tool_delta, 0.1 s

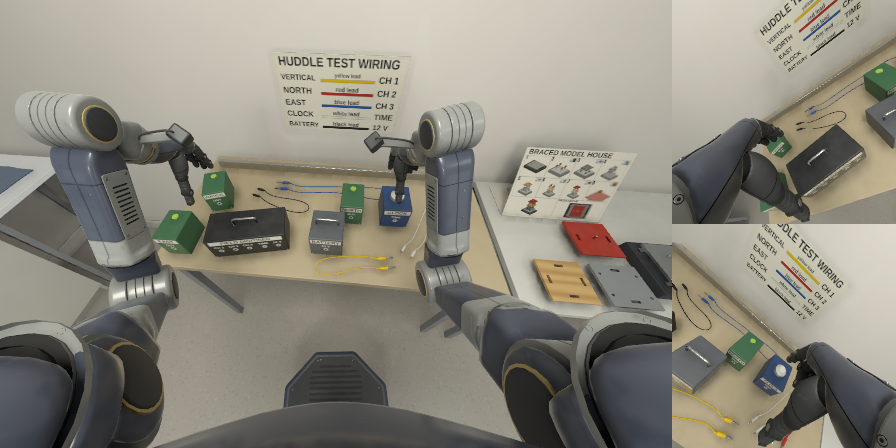R 146 391 412, 0 100 0, -2 0 100, 72, tips 15 -12 123, 16 105 124, 6 43 74, -10 40 66, -21 39 59. L -316 362 382, 0 100 0, 2 0 -100, 96, tips 15 12 123, 21 -106 124, 4 -106 125, -13 -107 122, -28 -104 102. Base. Camera 766, 0 81 58, 100 0 0

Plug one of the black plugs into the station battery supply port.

R501501500500500500500t500500500i500500500m500500501r500500499l500500500 L499499500500500500500 B526551512
